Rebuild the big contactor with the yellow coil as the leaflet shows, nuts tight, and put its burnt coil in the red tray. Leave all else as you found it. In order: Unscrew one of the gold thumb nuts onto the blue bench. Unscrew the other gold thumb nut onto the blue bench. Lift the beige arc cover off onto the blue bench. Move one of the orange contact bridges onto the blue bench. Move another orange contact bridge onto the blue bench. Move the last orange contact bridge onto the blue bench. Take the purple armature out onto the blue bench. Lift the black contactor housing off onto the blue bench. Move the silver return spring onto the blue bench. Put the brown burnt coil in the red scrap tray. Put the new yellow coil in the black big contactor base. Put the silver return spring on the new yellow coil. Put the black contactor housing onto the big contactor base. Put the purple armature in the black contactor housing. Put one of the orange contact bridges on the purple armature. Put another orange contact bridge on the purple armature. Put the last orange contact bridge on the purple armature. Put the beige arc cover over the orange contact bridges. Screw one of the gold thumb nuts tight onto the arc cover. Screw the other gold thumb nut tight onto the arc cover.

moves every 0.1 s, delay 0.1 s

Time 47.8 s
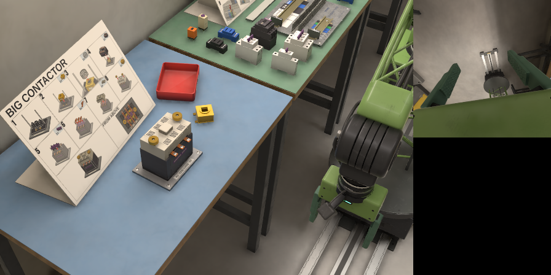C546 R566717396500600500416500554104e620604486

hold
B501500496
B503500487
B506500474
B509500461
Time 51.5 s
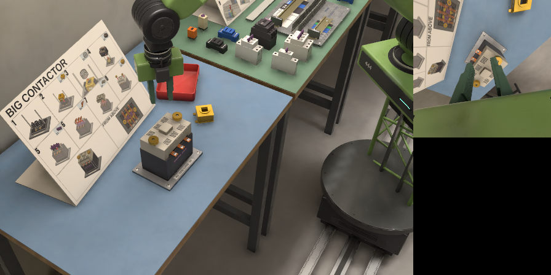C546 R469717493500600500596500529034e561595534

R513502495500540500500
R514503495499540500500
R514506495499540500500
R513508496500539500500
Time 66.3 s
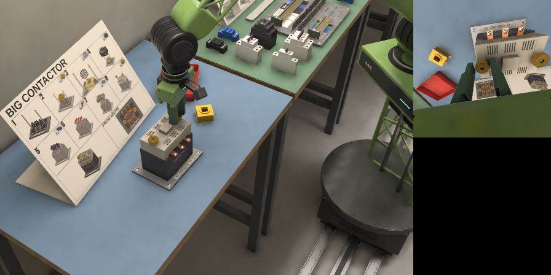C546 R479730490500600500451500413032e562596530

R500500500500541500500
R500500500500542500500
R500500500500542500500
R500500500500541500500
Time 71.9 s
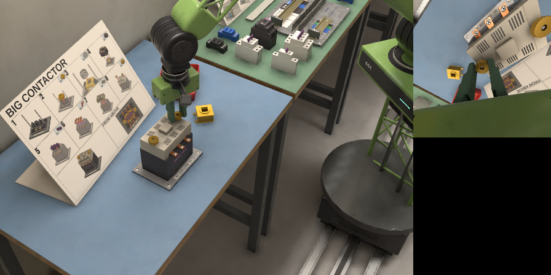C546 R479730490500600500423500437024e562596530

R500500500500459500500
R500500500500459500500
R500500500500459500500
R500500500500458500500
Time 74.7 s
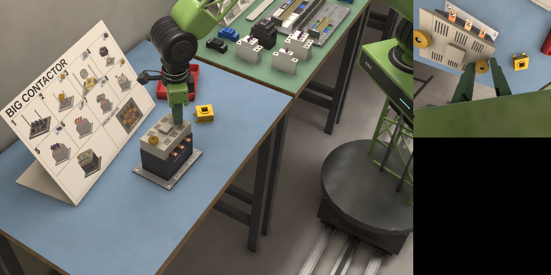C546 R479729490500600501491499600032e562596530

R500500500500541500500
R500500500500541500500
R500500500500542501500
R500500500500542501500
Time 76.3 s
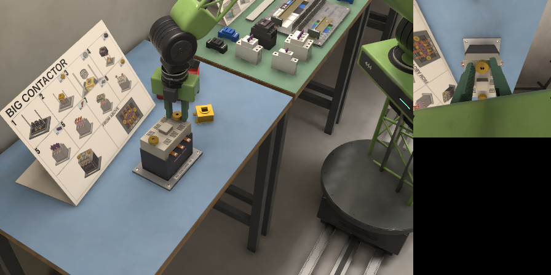C546 R479729490500600500595500469032e561596530

R500500500500459500500
R500500500500458500500
R500500500499458500500
R500500500499459500500
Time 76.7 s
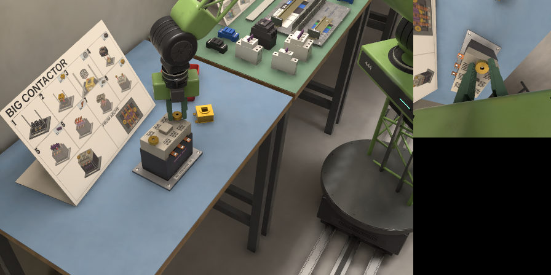C546 R479729490500600501597500524025e562596530

R500500500500459500500
R500500500500459500500
R500500500500459500500
R500500500500459500500
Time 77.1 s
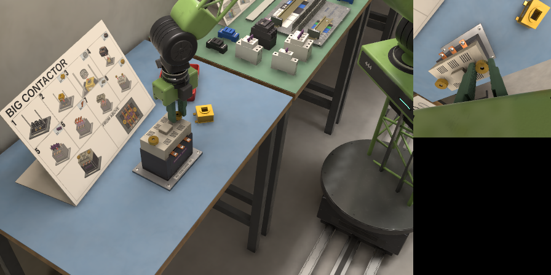C546 R479729490500600500565500576025e562596530

R500500500500458500500
R500500500500458500500
R500500500500459500500
R500500500500459500500
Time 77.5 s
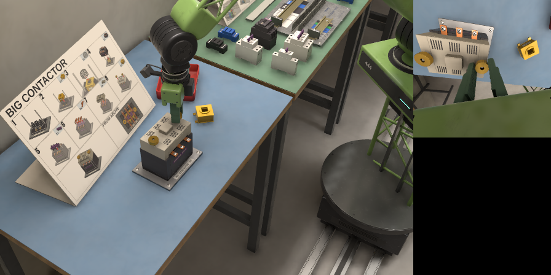C546 R479729490500600500509500600025e562596530

R500500500500459500500
R500500500500459500500
R500500500500459500500
R500500500500459500500
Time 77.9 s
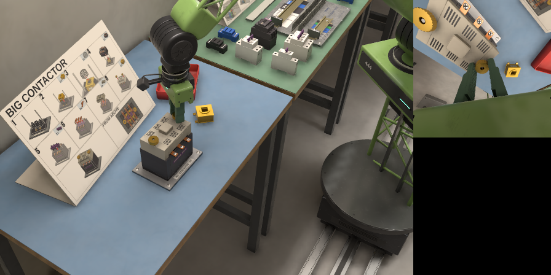C546 R479729490500600500450500587025e562596530

R500500500500458500500
R500500500500458500500
R500500500500459500500
R500500500500459500500
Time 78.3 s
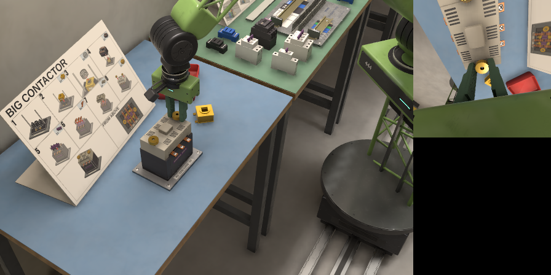C546 R479729490500600500409500541025e562596530

R500500500500459500500
R500500500500459500500
R500500500500459500500
R500500500500459500500
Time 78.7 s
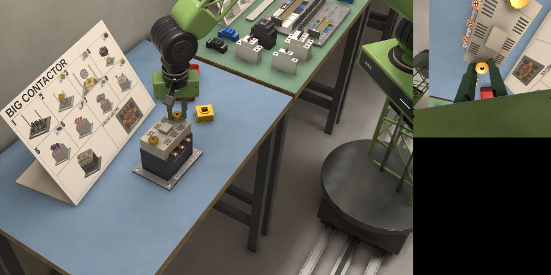C546 R479729490500600500402500481025e562596530

R500500500500458500500
R500500500500458500500
R500500500500459500500
R500500500500459500500
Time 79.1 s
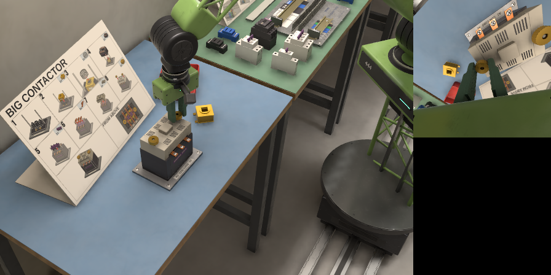C546 R479729490500600500431500427025e562596530

R500500500500459500500
R500500500500459500500
R500500500500459500500
R500500500500469500510
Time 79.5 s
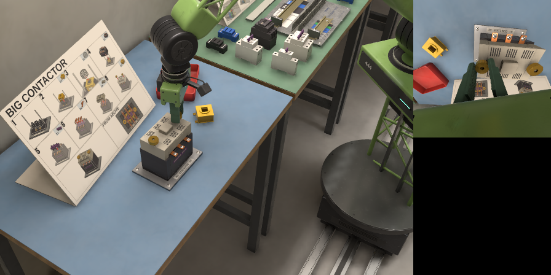C546 R479729490500600500485500401025e562596530

R500500500500499500507
R500500500500528500500
R500500500500540500500
R500500500500541500500
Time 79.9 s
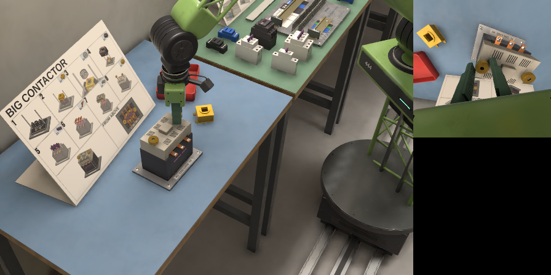C546 R479729490500600500492500400032e562596530

R500500500500541500500
R500500500500541500500
R500500500500541500500
R500500500500542500500
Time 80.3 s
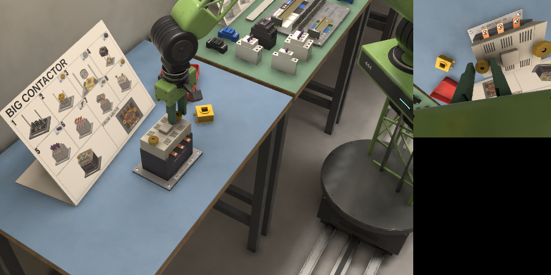C546 R479729490500600500436500423032e562596530

R500500500500542500500
R500500500500541500500
R500500500500541500500
R500500500500541500500
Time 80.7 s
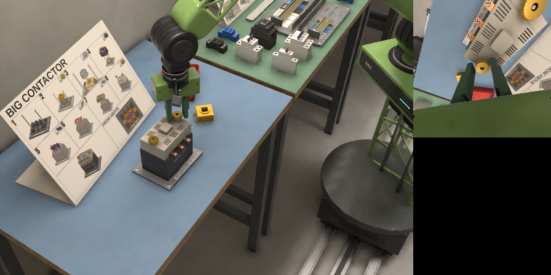C546 R479729490500600500403500475032e562596530

R500500500500541500500
R500500500500541500500
R500500500500541500500
R500500500500541500500
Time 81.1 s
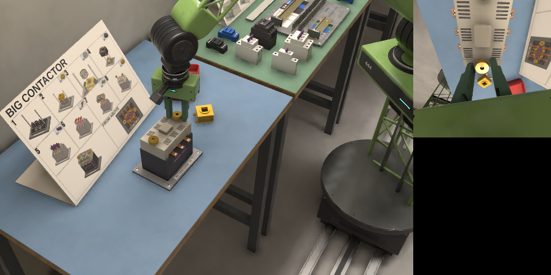C546 R479729490500600500407500536032e562596530

R500500500500541500500
R500500500500541500500
R500500500500541500500
R500500500500542500500
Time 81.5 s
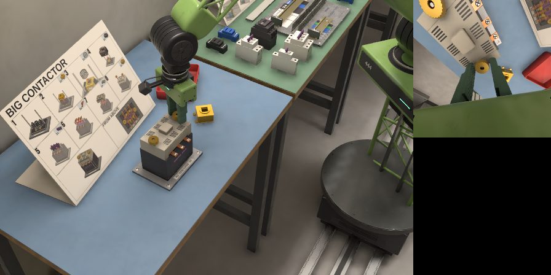C546 R479729490500600500444500583032e562596530

R500500500500542500500
R500500500499541500500
R500500500499541500500
R500500500500541500500
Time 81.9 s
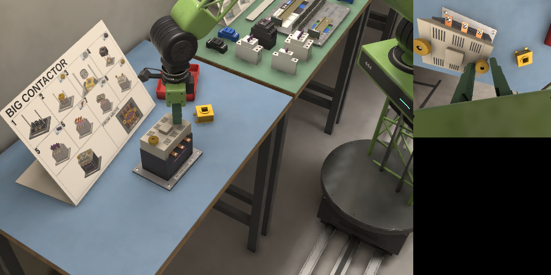C546 R479729490500600500503500600032e562596530

R500500500501541500500
R500500500500541500500
R500500500500541500500
R500500500500541500500
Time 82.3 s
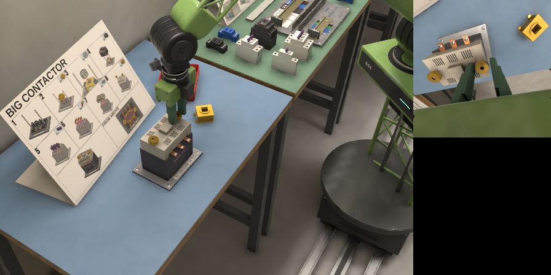C546 R479729490500600500560500580032e562596530

R500500500500541500500
R500499500500541500500
R500500500500541500500
R500500500500542500500
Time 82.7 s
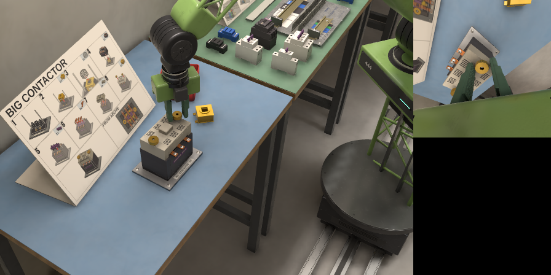C546 R479729490500600500595500530032e562596530

R500500500500542500500
R500500500500526500484
R500500500500493500500
R500500500500468500500
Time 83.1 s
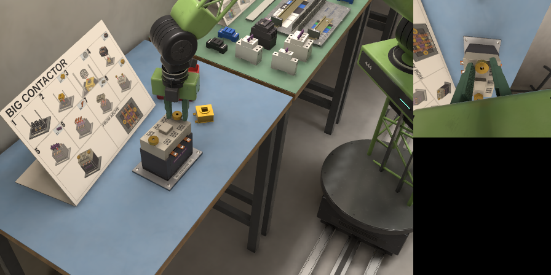C546 R479729490500600500597500477031e562596530

R500500500500459500500
R500500500500458500500
R500500500500459500500
R500500500500459500500
